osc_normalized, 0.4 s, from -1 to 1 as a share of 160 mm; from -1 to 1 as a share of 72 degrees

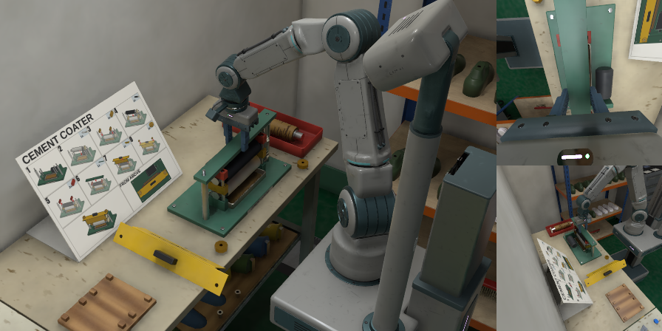R 490 -91 172, 1 -5 -100, 100 4 0, 39. Base. Camera -352 1030 1208, 46 -64 -62, -81 -59 1

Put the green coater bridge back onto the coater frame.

[0.000, 0.002, -0.034, -0.009, -0.003, -0.006, 0.46, 0.000, 0.000, 0.000]
